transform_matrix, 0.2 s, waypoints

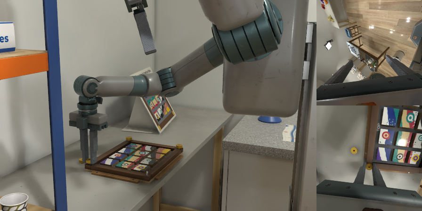R 606 -167 43, 0 0 -100, -98 19 0, 23. L 273 261 519, -41 65 -64, -1 -70 -71, 128. Base. Camera 35 999 539, 26 -94 -23, -96 -27 1
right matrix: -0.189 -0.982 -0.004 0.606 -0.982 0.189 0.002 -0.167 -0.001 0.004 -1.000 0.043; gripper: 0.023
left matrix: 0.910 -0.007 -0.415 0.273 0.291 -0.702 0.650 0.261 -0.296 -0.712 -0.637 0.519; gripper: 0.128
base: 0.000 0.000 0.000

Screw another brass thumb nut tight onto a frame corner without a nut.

right matrix: -0.781 -0.624 -0.002 0.608 -0.624 0.781 0.004 -0.166 -0.001 0.005 -1.000 0.043; gripper: 0.000
left matrix: 0.910 -0.007 -0.415 0.273 0.291 -0.702 0.650 0.262 -0.296 -0.712 -0.637 0.519
